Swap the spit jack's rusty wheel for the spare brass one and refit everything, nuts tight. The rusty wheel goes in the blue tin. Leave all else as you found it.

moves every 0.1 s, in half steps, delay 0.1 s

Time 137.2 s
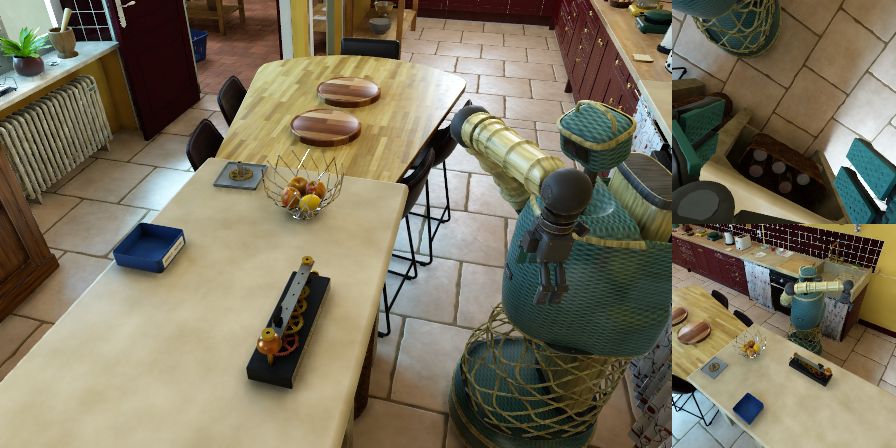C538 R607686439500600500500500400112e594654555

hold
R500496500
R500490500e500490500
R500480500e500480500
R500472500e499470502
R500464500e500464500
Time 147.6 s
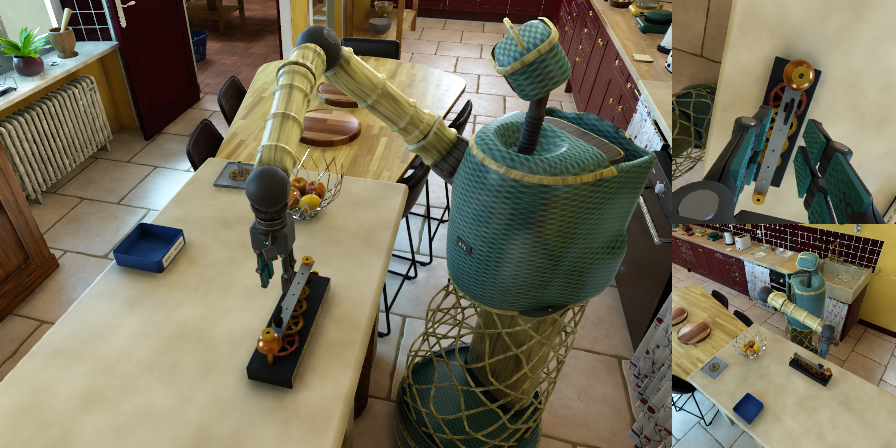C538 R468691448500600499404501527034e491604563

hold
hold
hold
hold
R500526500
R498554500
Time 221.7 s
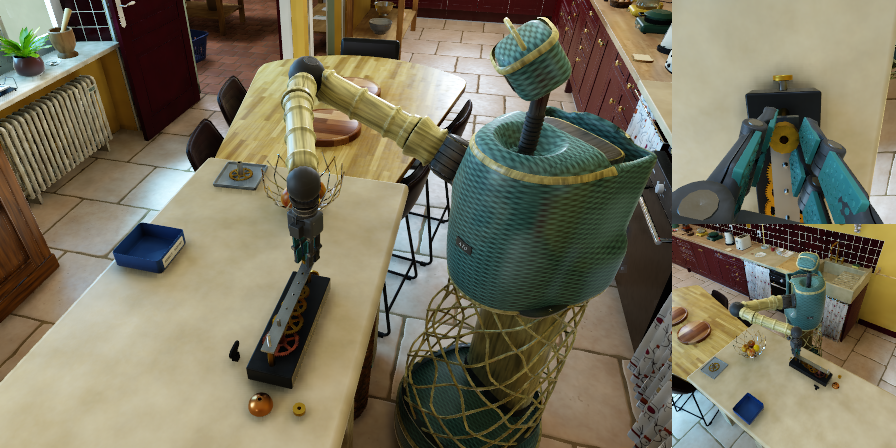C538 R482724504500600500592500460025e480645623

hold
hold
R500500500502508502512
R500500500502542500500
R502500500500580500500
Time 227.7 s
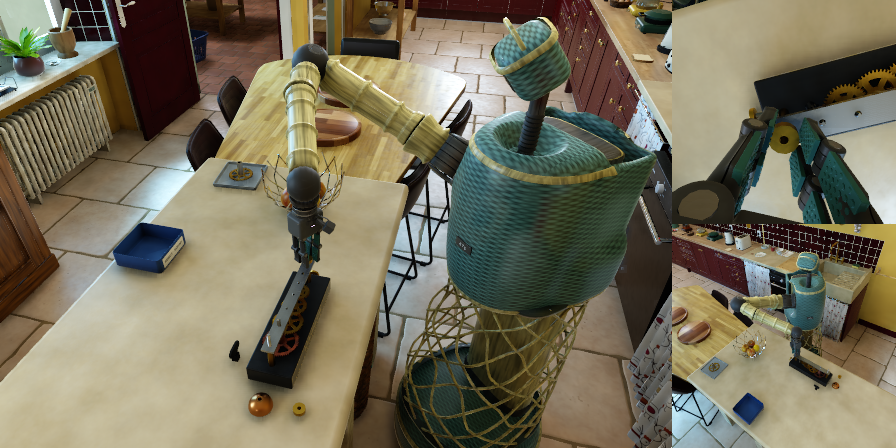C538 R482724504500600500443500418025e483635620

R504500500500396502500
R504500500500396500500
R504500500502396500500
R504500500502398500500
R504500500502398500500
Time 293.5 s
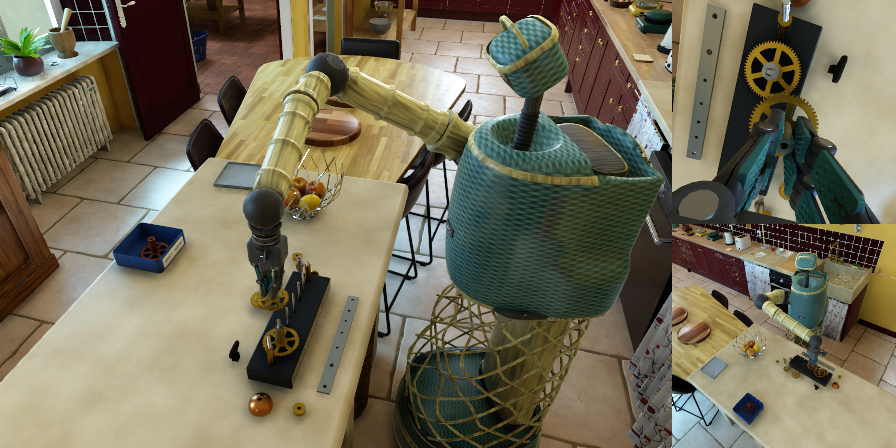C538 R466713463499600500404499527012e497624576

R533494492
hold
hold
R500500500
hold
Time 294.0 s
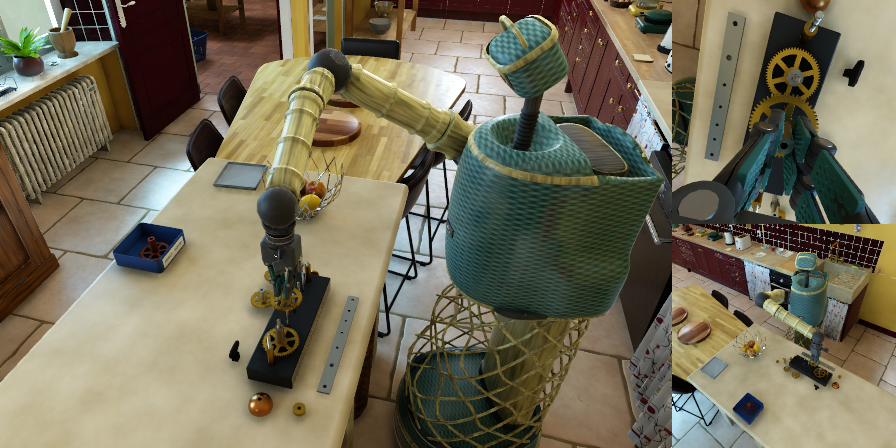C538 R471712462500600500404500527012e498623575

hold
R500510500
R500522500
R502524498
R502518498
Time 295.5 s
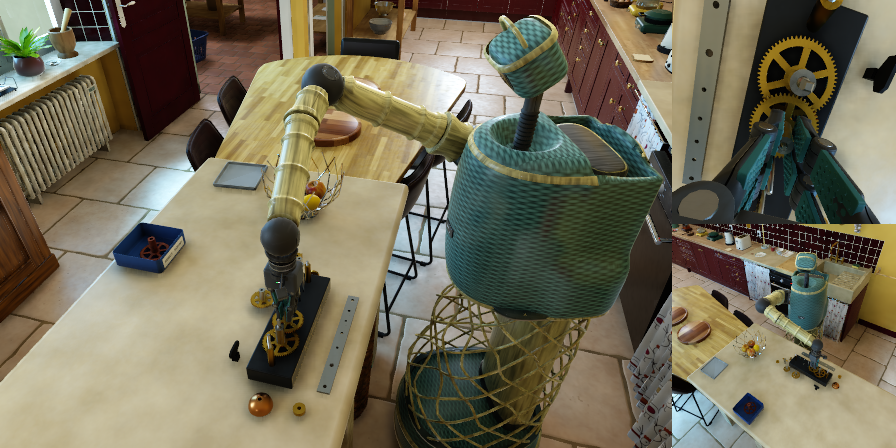C538 R471733462500600500404500527012e493632572

R502504498
hold
hold
R502502498500498500525
hold
R502502500500500500500
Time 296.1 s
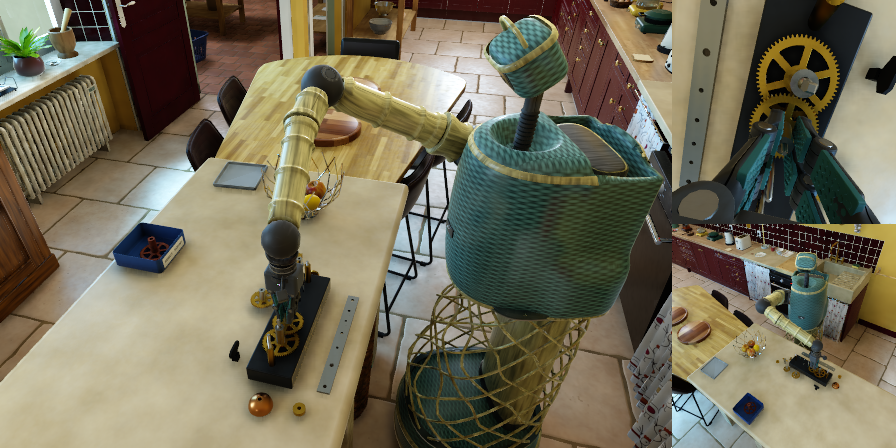C538 R471734462500600500404500526028e493633572

hold
R500486500
R500464500
R496442506
R489428517e516464523
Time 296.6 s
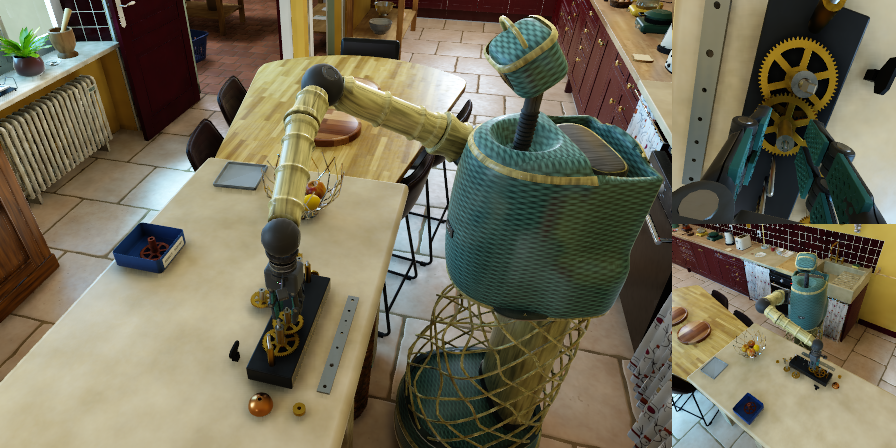C538 R471729462500600500404500526037e494629574

R475440538
R460470563
R451500577
R446516581
R449524577
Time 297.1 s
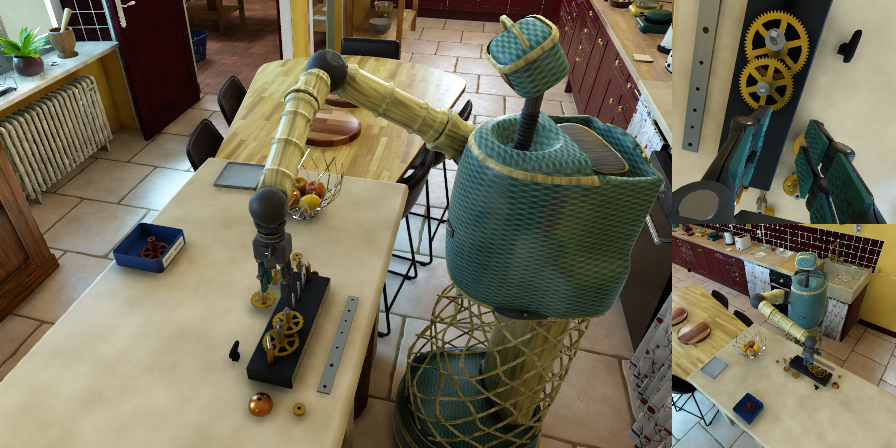C538 R461720477500600499404500527037e495628589

R451526575
R460530561
R477538537
R491532513
R498514502
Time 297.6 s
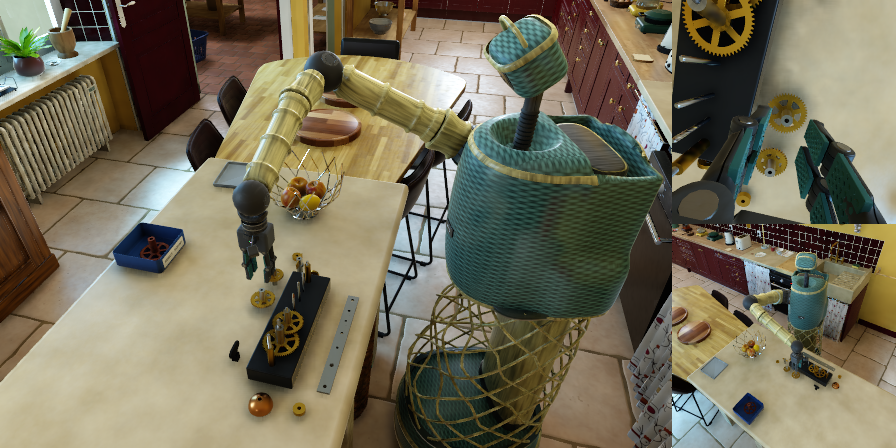C538 R451729493500600500404501526037e493633599

hold
hold
R500522500
R498544500500498500500
R498556500
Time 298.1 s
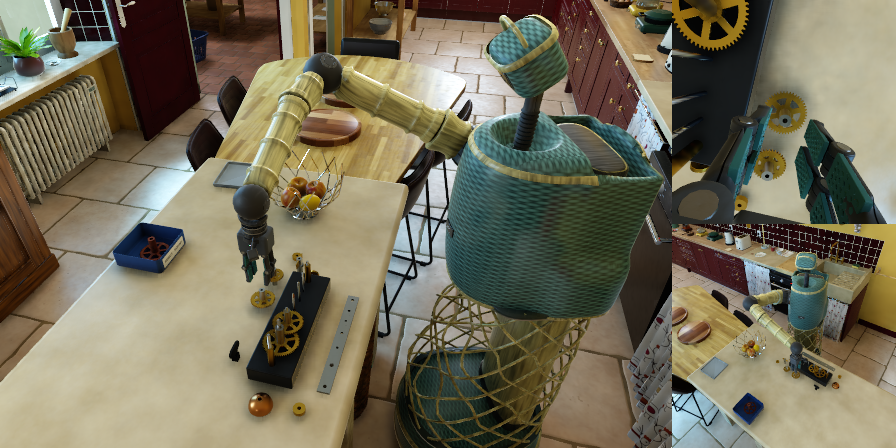C538 R451733493500600500404500526037e492636598

R498556502500498500500
R500550500
R500538498
R500520498
hold
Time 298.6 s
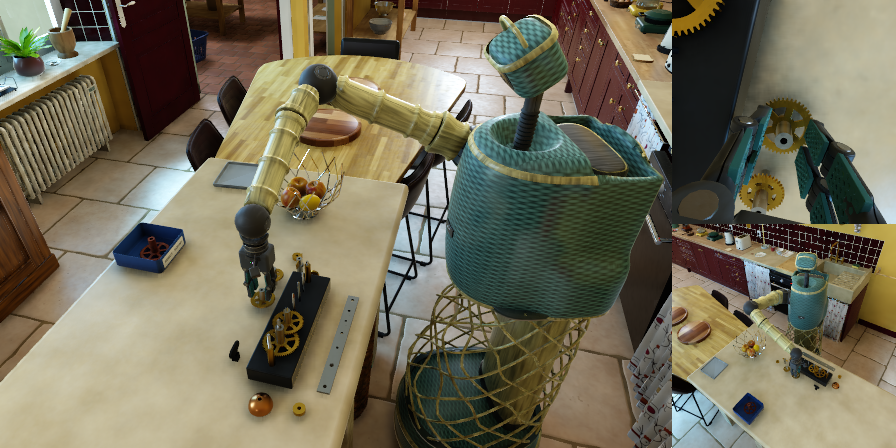C538 R450746493500600500403500525037e489641597

hold
R502498500500500500463
hold
hold
hold
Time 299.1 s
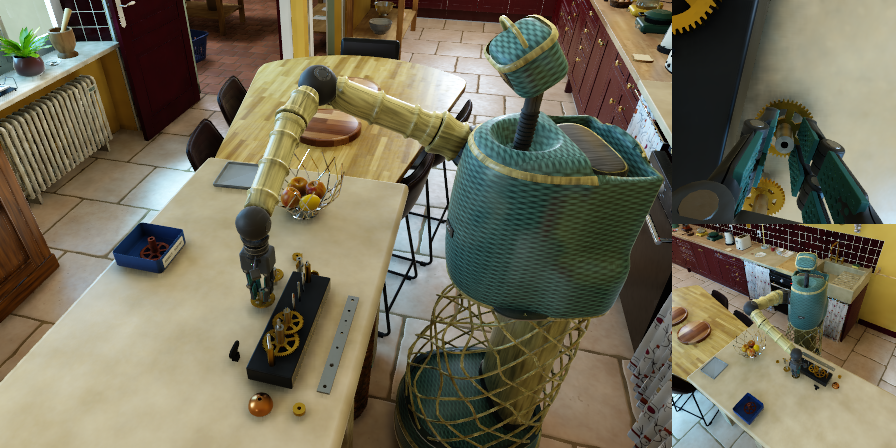C538 R450746493500600500403500525012e489641597

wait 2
R500496500
R500468500
R502436498
R513410491
R523396482
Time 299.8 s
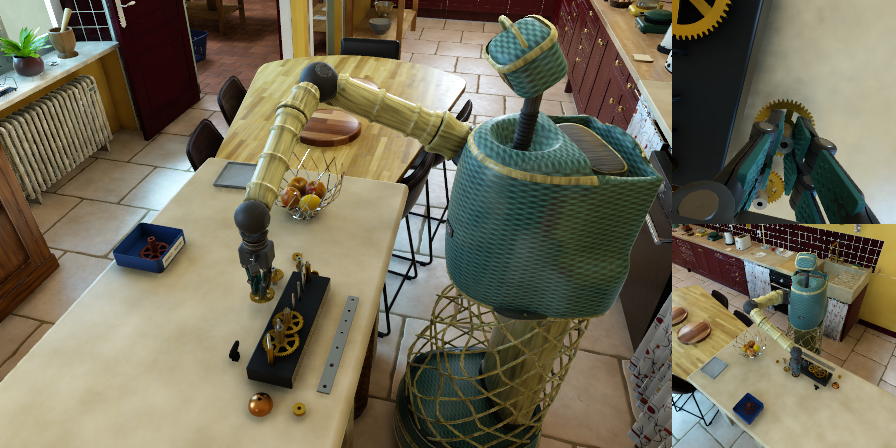C538 R451737493500600500403500525012e492635598

R540402469
R557418456500502500500
R570440445
R576458439
R566476446500502500500
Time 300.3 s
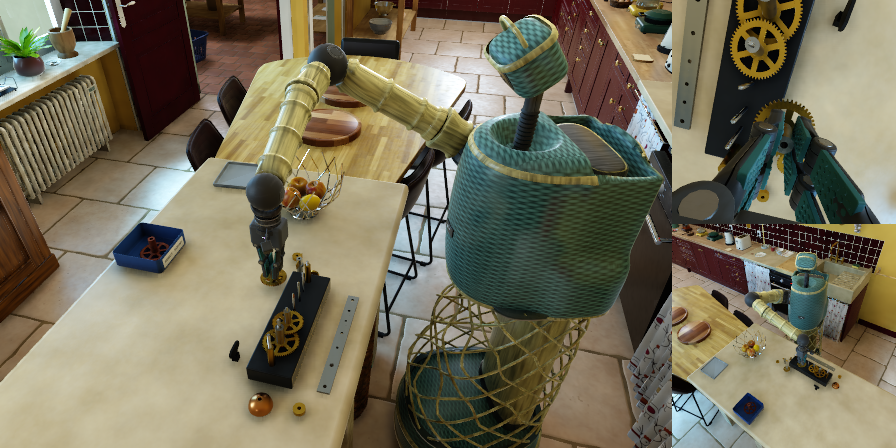C538 R465715481500600500403500526012e498623591

R551486459
R527494480
hold
hold
R498498500
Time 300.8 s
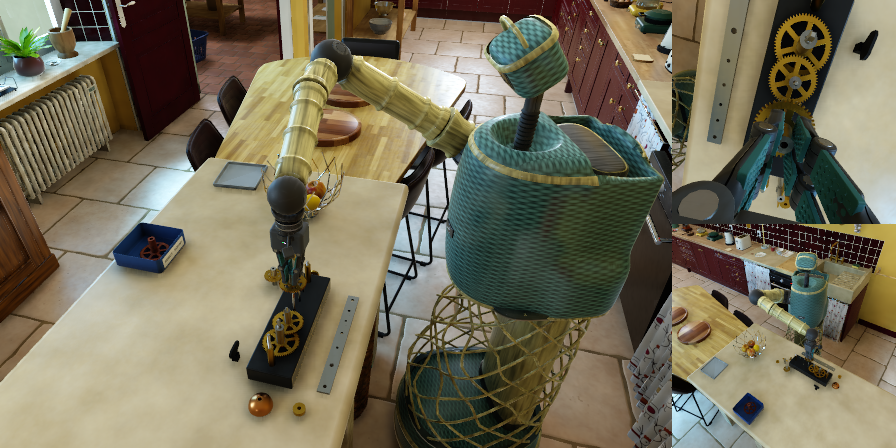C538 R474712474500600500404500527012e499620587

R500500498
R500508498e501498492
R498518500
R498520500
R500518500
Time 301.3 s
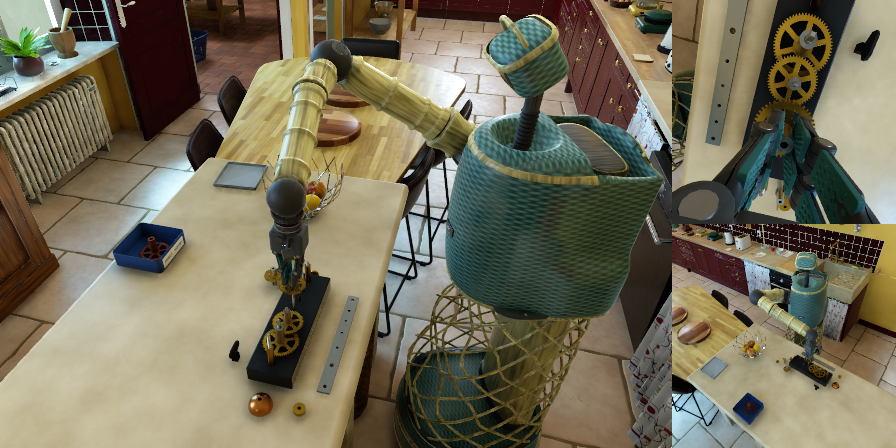C538 R474715474500600500404500527012e498621586

R502510500
hold
hold
hold
R500524500
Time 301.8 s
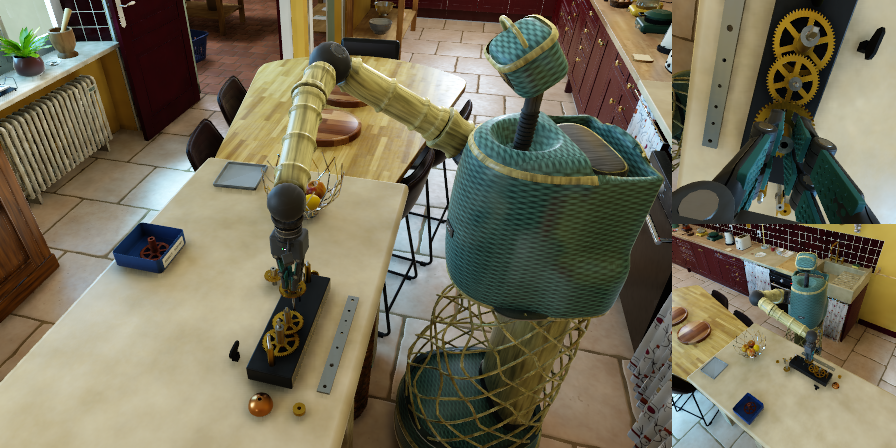C538 R474717474500600500404500527012e498622586

R500550500
R500562498
R500556498
R500546498500500500500
R500532500
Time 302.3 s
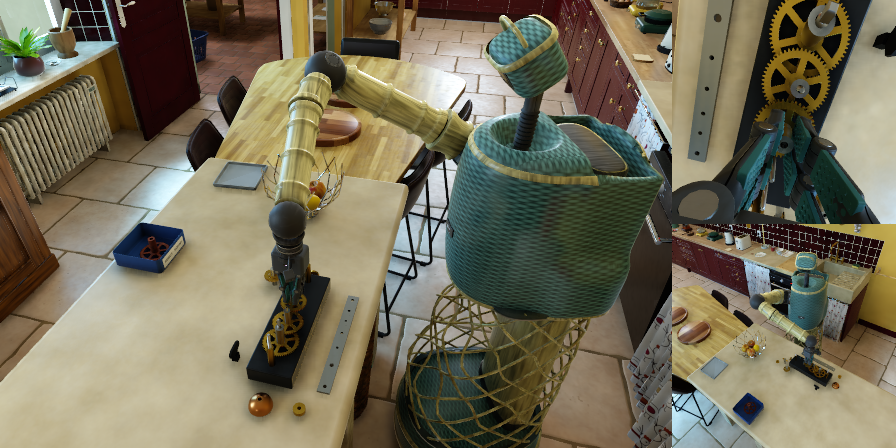C538 R474732474500600500404500527012e494628584

R500516500
hold
hold
R500504500500500500525
hold
hold
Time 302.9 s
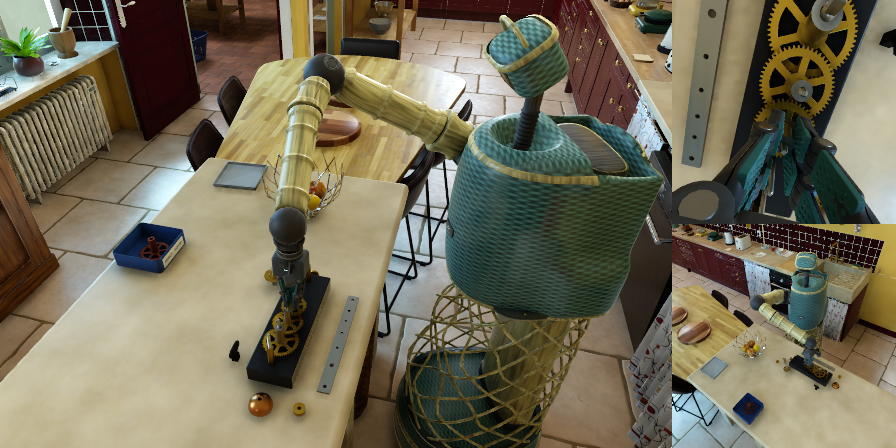C538 R474734474500600500404500527022e494629583

hold
R502484500
R500460500
R495440510
R490428525
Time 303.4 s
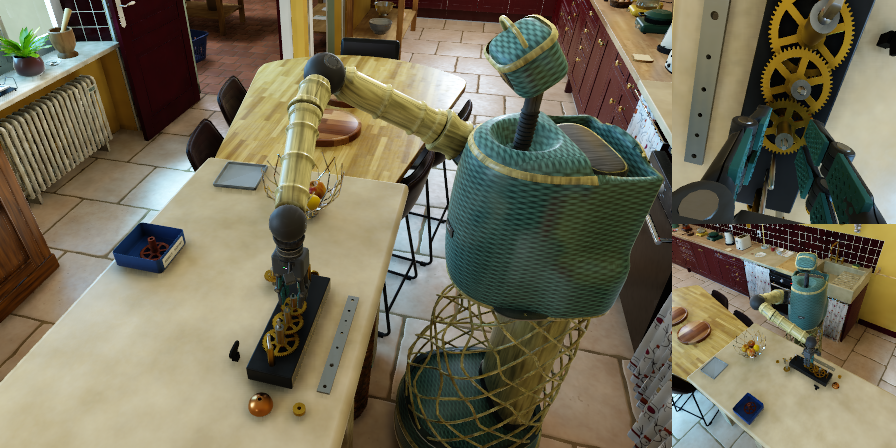C538 R474729474500600500404500527037e496626586

R478444551
R467484576
R462516590
R462528592
R462530590502500500500
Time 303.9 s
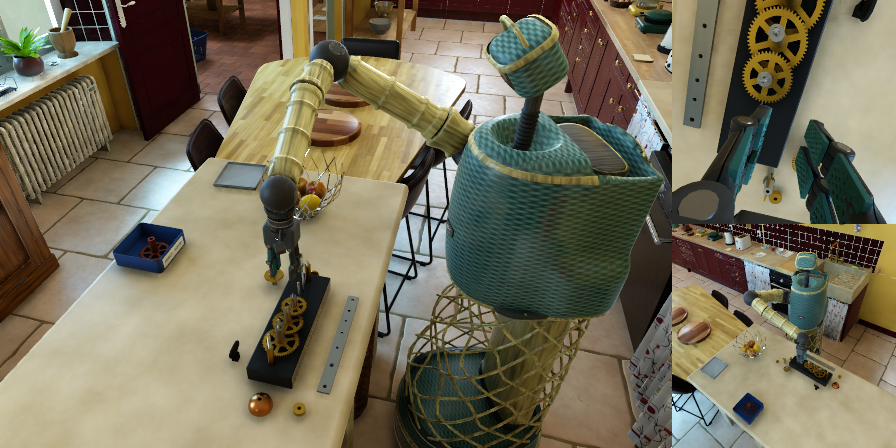C538 R466722493500600499404500527037e498626604

R462530590
R467526578
R474522562
R483514539
hold
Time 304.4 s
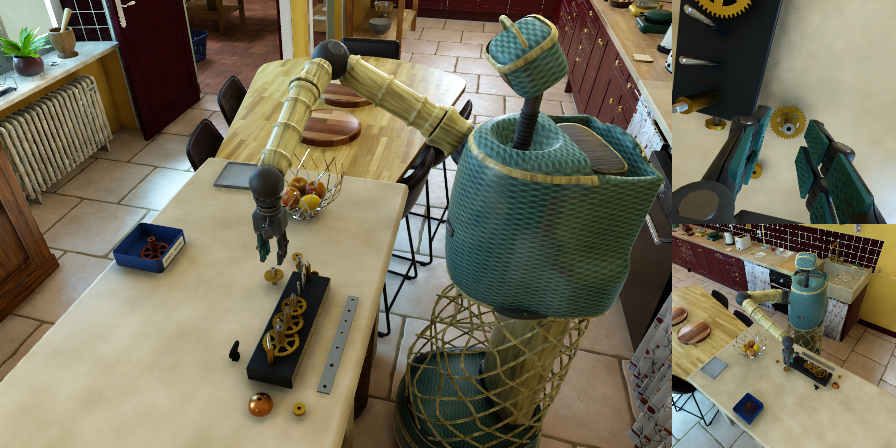C538 R457729514500600500404500527037e499631619

R500500502
hold
hold
R500522500
R498544498
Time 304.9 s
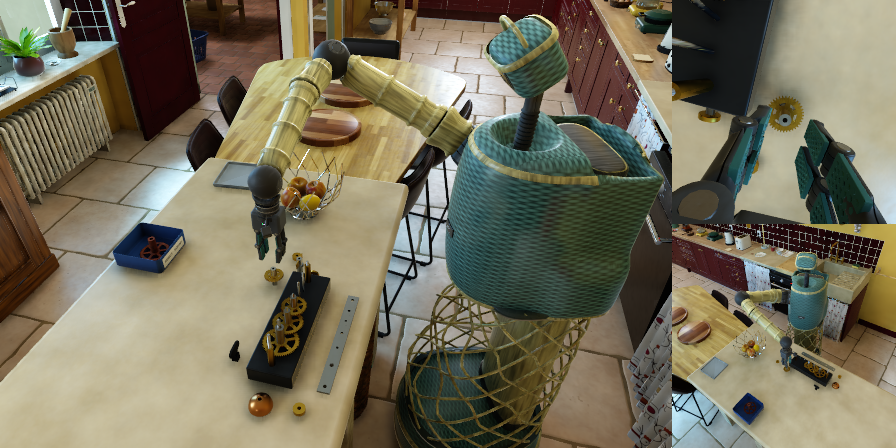C538 R457730515500600500404500527037e499631619

R498556498
R498556500
R500550500
R502538498
R502520500
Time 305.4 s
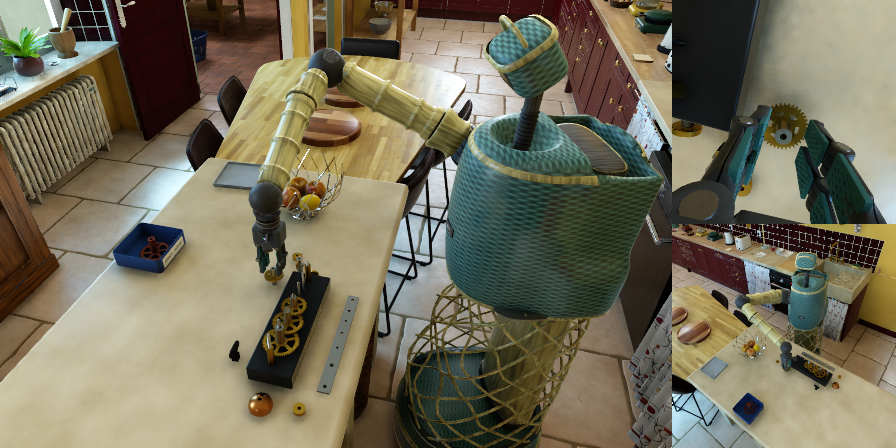C538 R456744515500600500404500527037e495638617

R500504500
hold
hold
R500500498500500500463
hold
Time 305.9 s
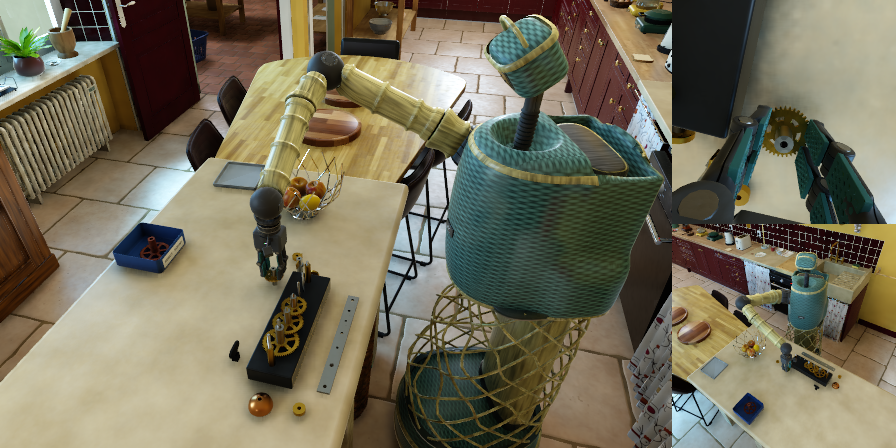C538 R456746515500600500404500527037e495638617

hold
hold
R500494498
R500472498
R502444498
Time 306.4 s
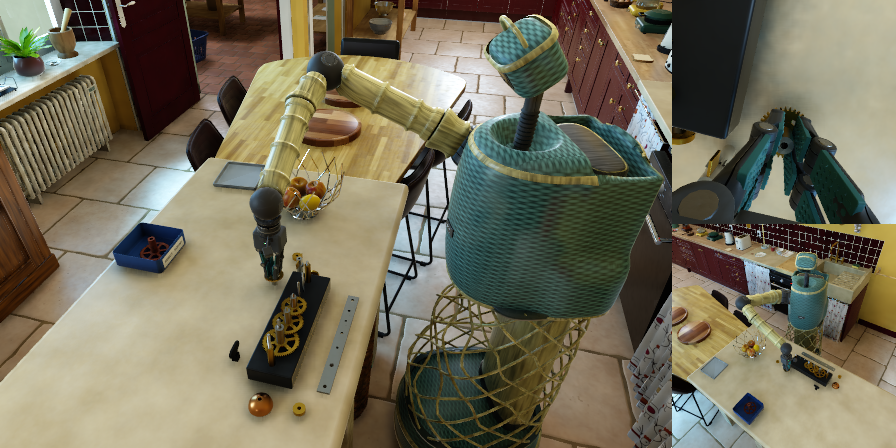C538 R456745514500600500404500527012e495637617

R507418492
R513406483
R522408467
R533422452
R542440437
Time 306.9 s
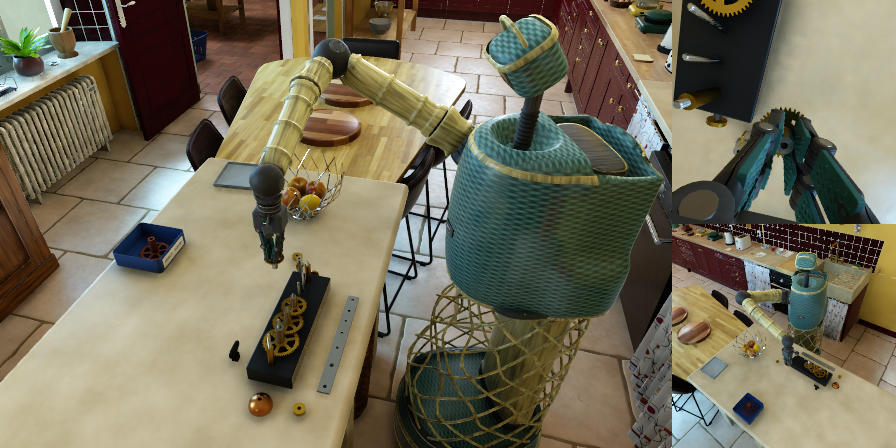C538 R460723509500600500404500527012e500626615

R549454427
R554470421
R552480421
R545488435
R531492454
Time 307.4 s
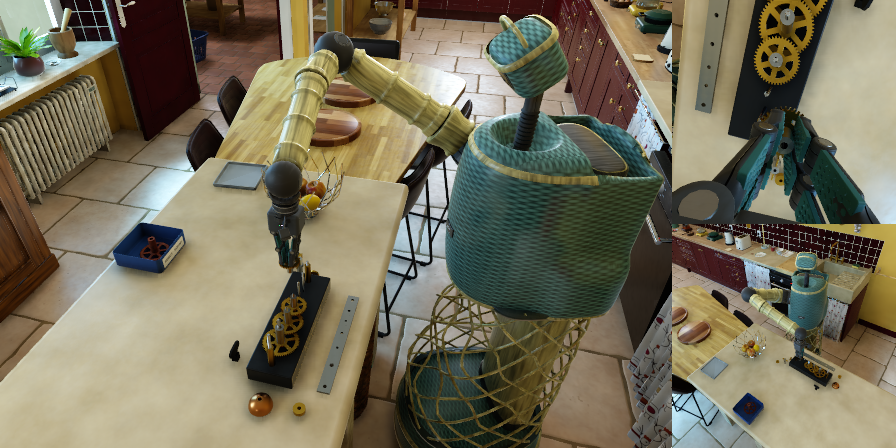C538 R473713489500600501404500527012e501619599

R516494477
hold
hold
hold
R502510500
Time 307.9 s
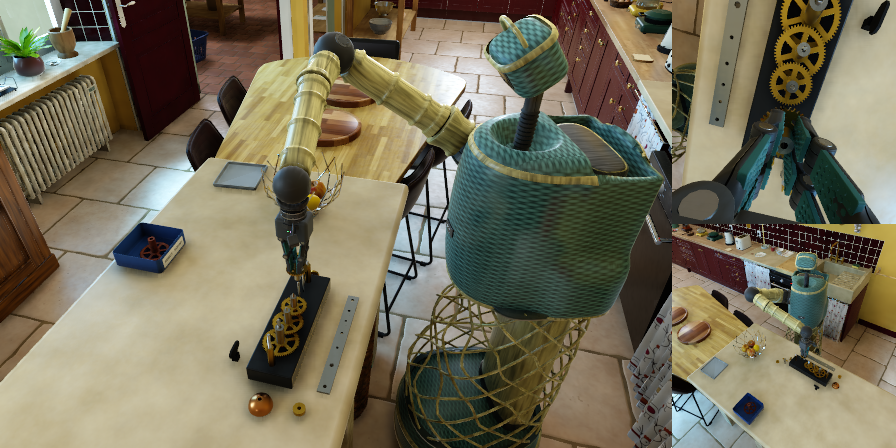C538 R476712485500600500404500527012e501618597

R504520500
R502524500
R500518500
R500508500
R500500500498500500500
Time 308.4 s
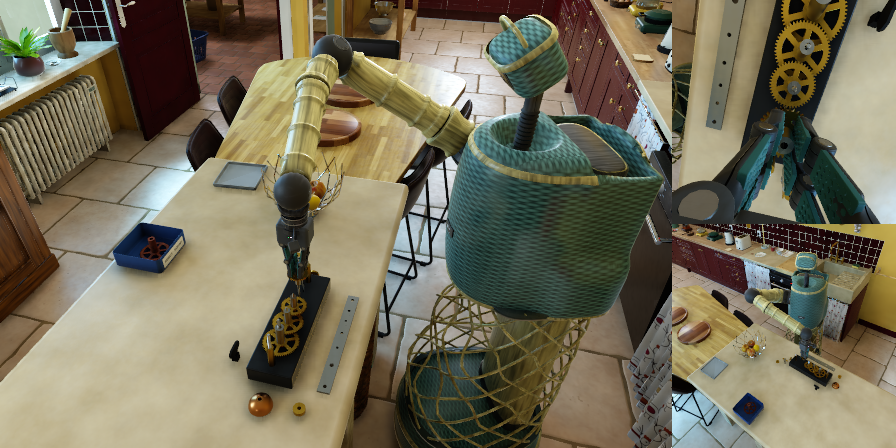C538 R477717485500600500404500527012e500620596

hold
hold
R502524498
R502550498e491514485
R500562500
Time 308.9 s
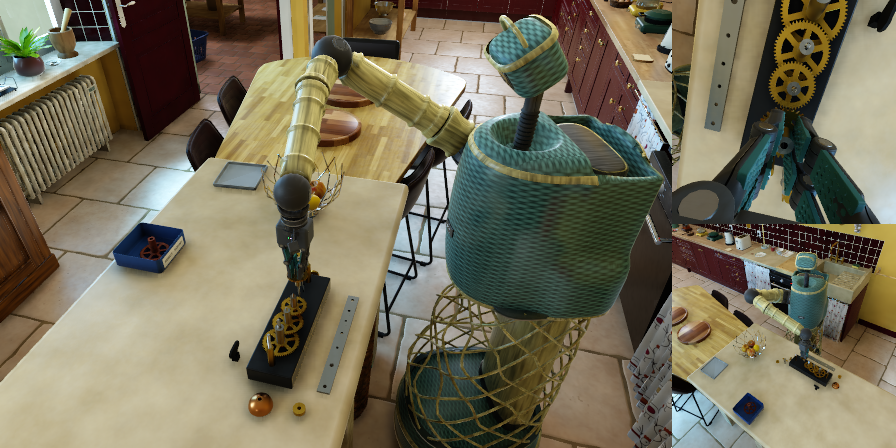C538 R477721485500600500404500527012e499622595

R500560500
R502546500
R502532500
R502516498
hold
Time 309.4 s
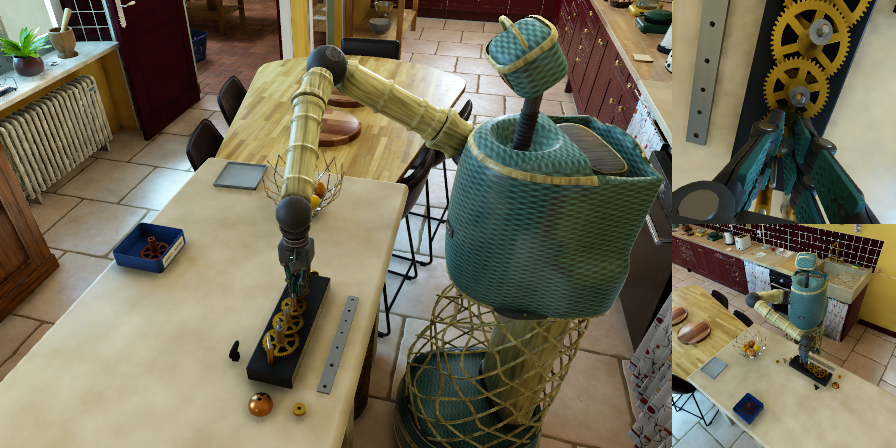C538 R477734485500600499404500527012e496626593

hold
R500504500500500500525
hold
hold
hold
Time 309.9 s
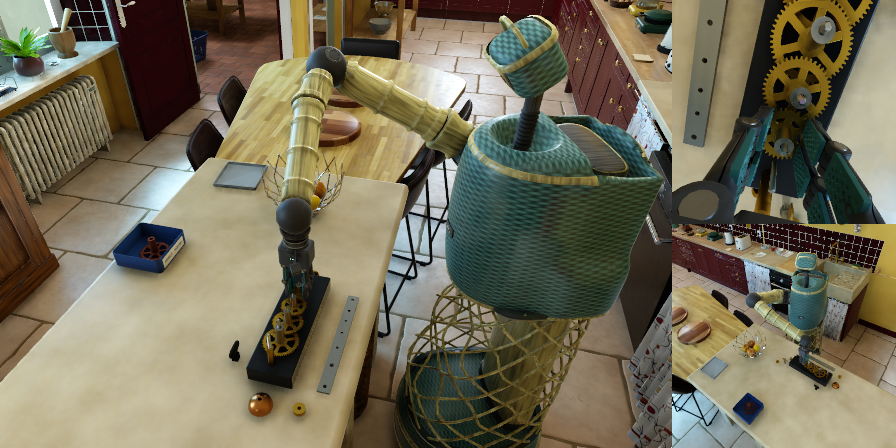C538 R477734485500600500404500527037e496627593

R502484500
R502460500
R499442512
R498434534
R498448562
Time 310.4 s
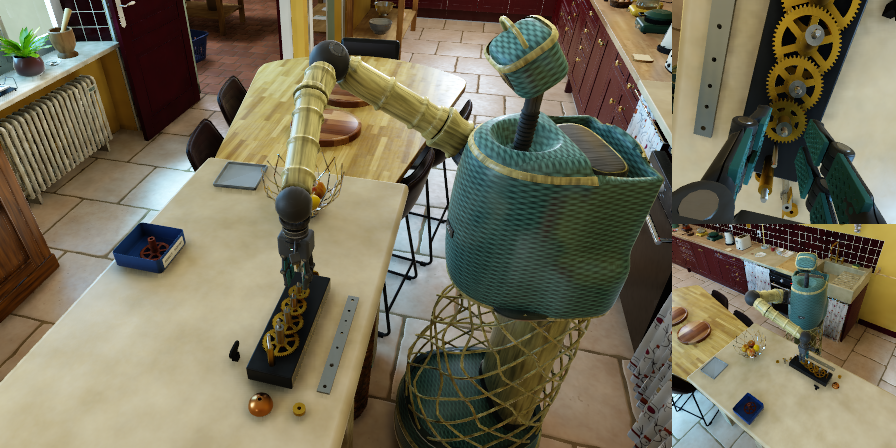C538 R477723488500600499404500527037e499622599

R498478588
R495498600
R495504602
R495510600
R498520594
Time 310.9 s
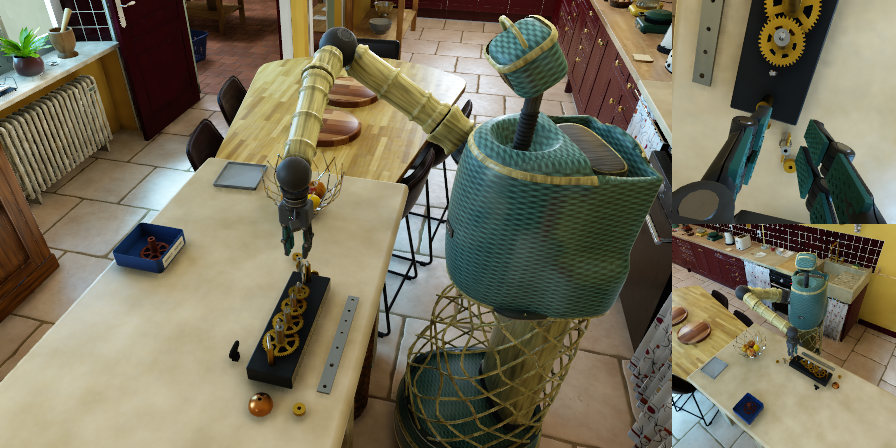C538 R476721514500600499404500527037e506622624

R497534572
R497544538
R499538512
R500518502
hold
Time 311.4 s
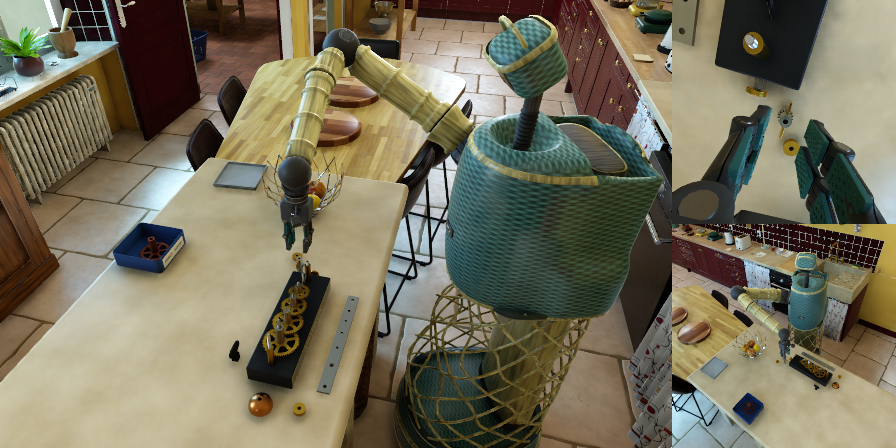C538 R475730525500600499404500527037e507626632

hold
hold
R498520498
R498542498
R498556500
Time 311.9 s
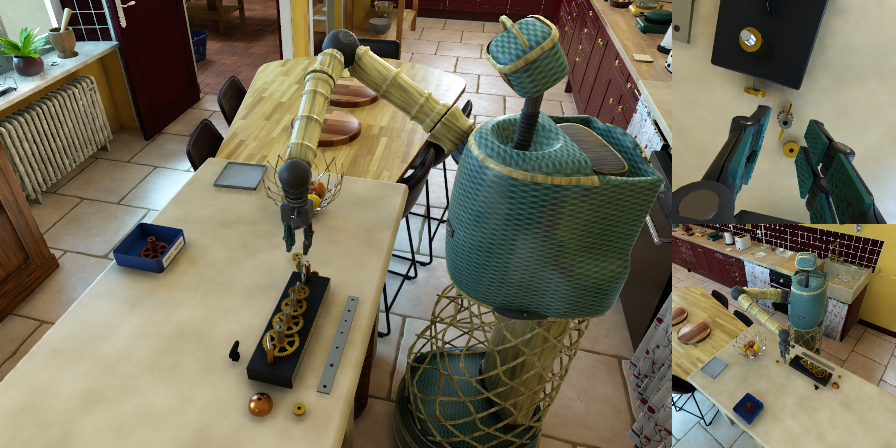C538 R475735525500600500404500527037e505628631

R496556500
R500548500500498500500
R502536500
R500518498
R500506498
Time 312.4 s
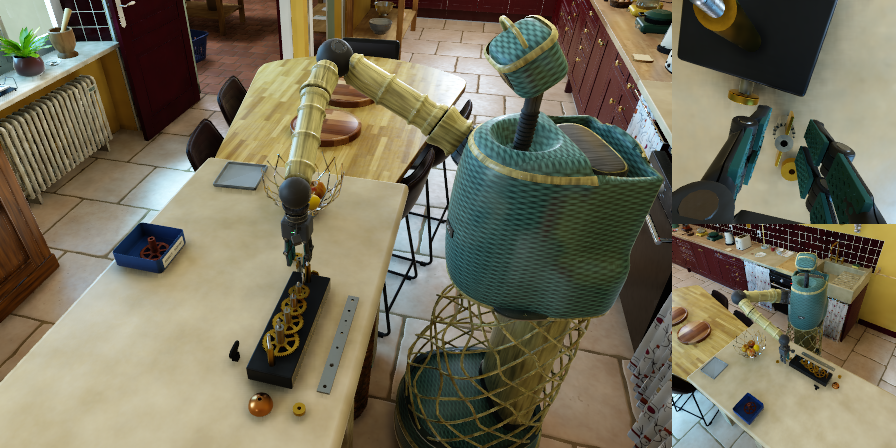C538 R475746525500600500403501526037e502633629

hold
hold
R500500500500500500463
hold
hold
R502498500
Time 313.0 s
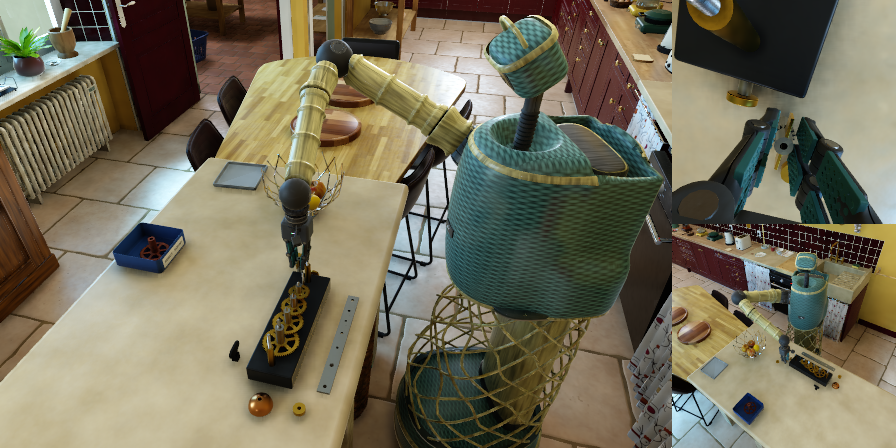C538 R474746525500600500403500526012e502633629

hold
hold
R500484500
R500456500
R502428498
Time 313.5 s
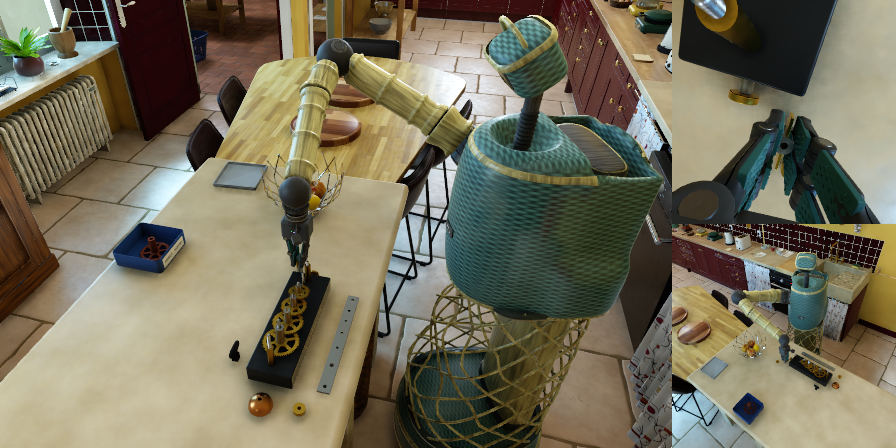C538 R474742525500600499403500526012e503631630

R503406492502500500500
R503400480
R505404460
R508422438
R512440419
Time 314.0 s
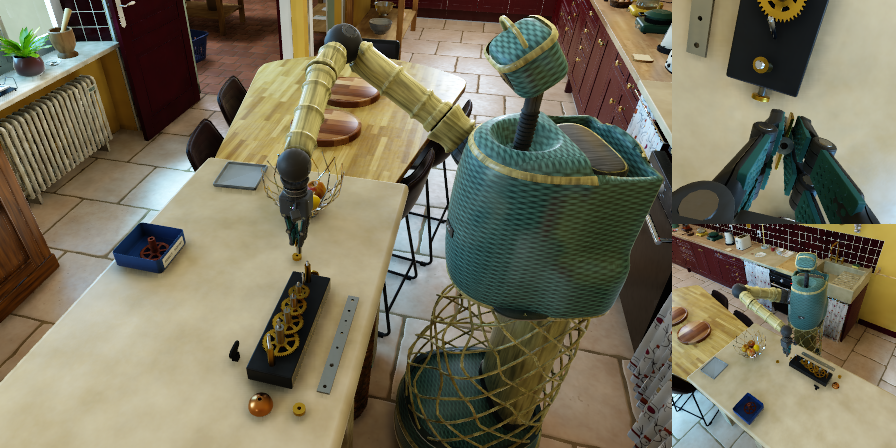C538 R476717517500600500403500526012e508620626

R514452407
R515462403
R512484419
R510512447
R504522474
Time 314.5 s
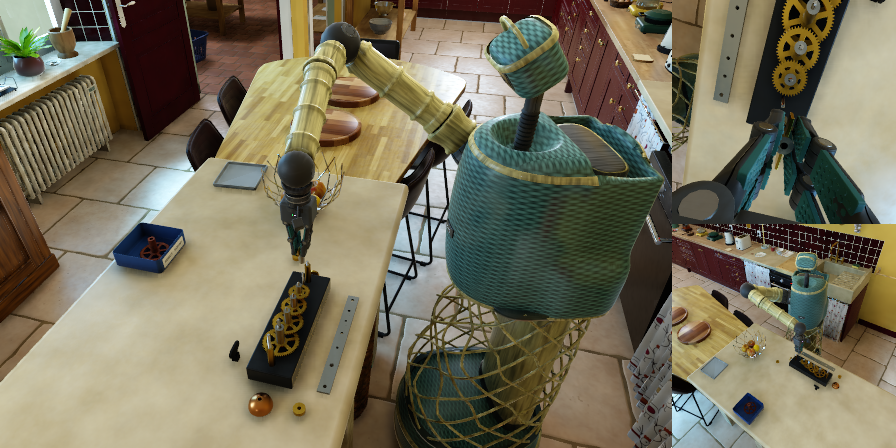C538 R479711495500600501403500526012e505615606

R501512492
hold
hold
R502510500
R502520500
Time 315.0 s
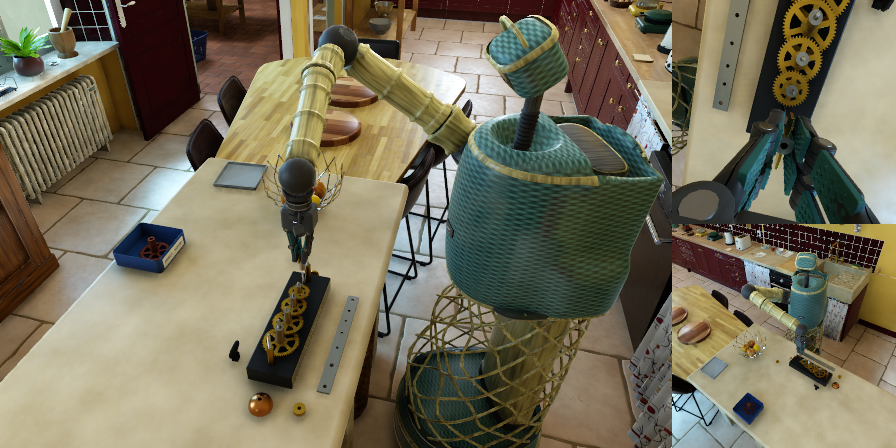C538 R479713494500600500403500526012e504616605

R502522500
R500518500
hold
hold
R502500500
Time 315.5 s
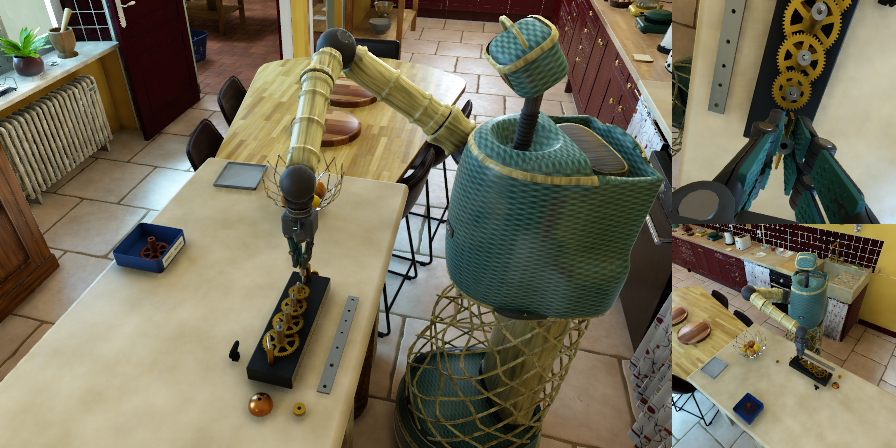C538 R479717494500600500403500526012e503618604

hold
R502502500500500500500
R500524500
R500548500
R500560500
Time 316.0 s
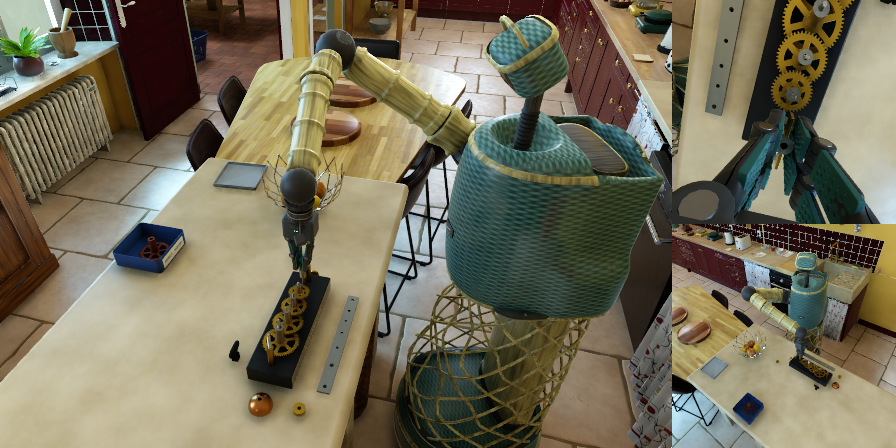C538 R479723494500600500403500526012e501620603

R502560500
R502548498
R502532500
R502516500
hold
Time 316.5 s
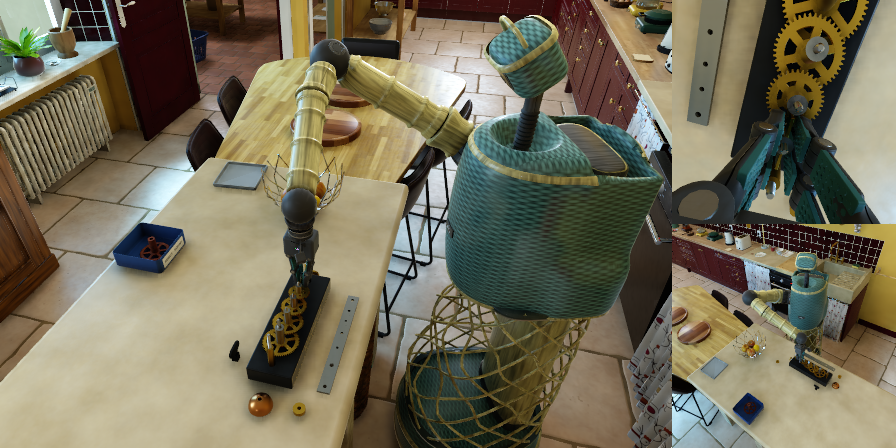C538 R479734494500600500403500526012e498624601

hold
R502502500500500500540
hold
hold
hold
hold
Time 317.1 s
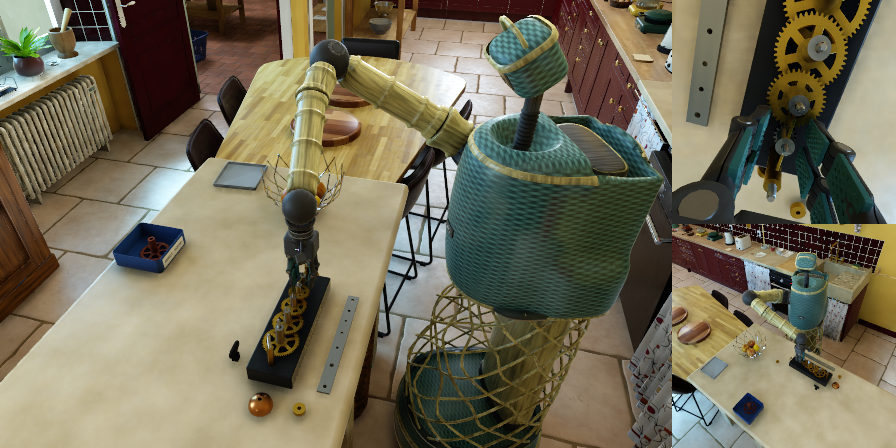C538 R479734494500600500403500526052e498625601

hold
R500484498
R500458498
R511442487
R529442464
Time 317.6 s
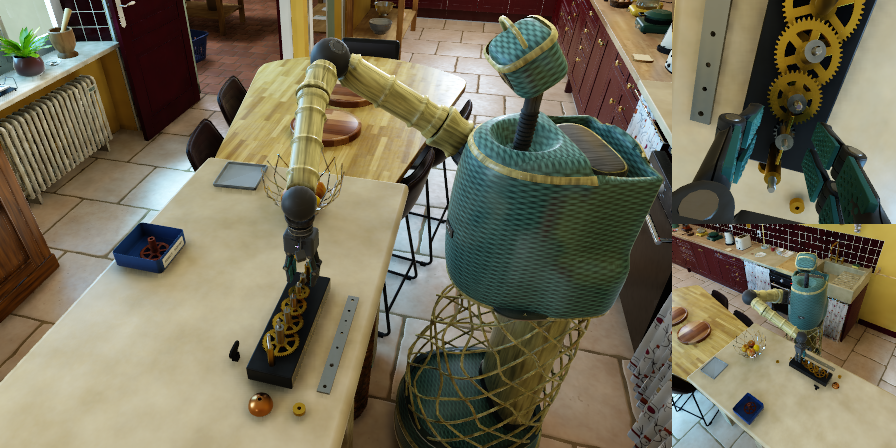C538 R480728493500600500404500526052e500621602

R544464439
R556496422
R562516414
R564522412500502500500
R562534418
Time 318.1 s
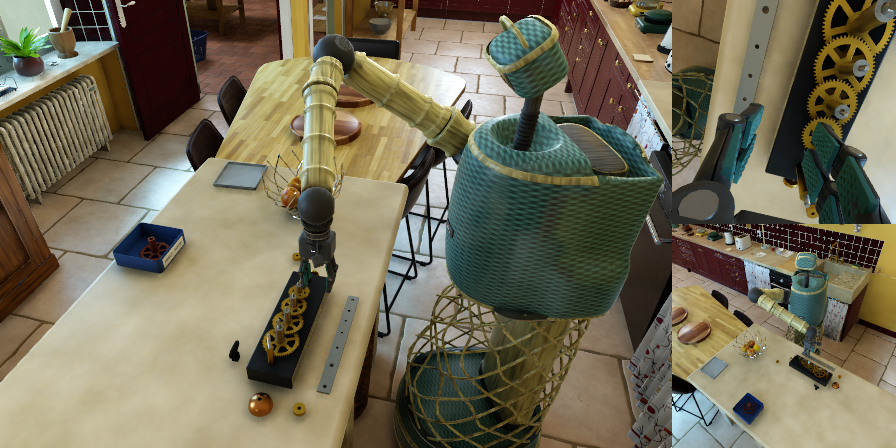C538 R493724474500600500404500526052e501617581

R553554429
R537564450498500498500
R520562475
R507544492
R502520500
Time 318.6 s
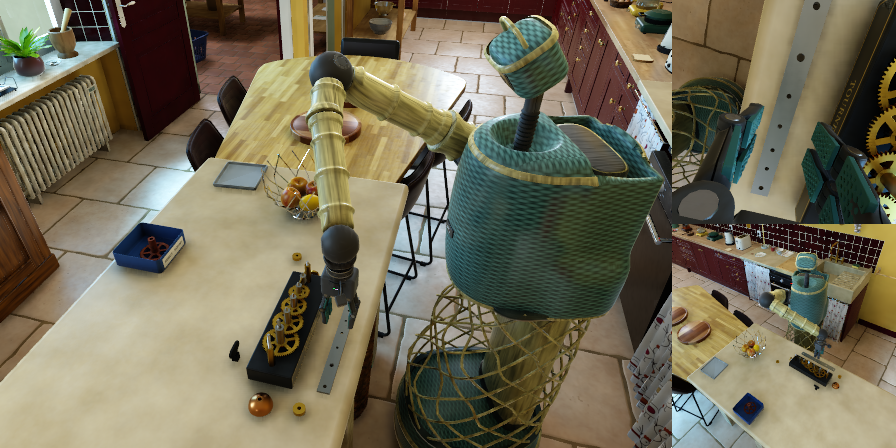C538 R504739461501600500404500527052e498623566

hold
hold
R500518500
R498540500
R498556500500498500500
